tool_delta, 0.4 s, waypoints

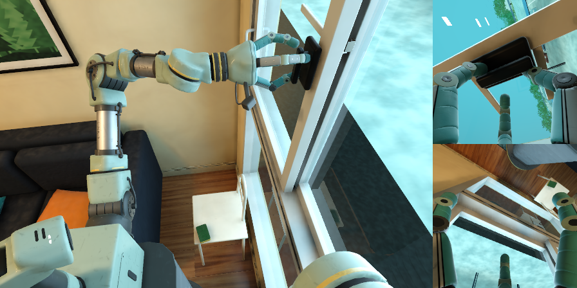R 96 482 22, 0 100 0, -10 0 99, 142, tips 0 -82 147, 71 41 147, -71 41 147. L 155 298 478, 99 0 10, 1 100 -8, 59, tips 0 36 147, 34 -18 146, -33 -19 147. Camera 1936, -4 77 64, 100 5 0

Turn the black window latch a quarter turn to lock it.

R499500500500500500500 L504502501500500489498t500504501i488496499m500500500
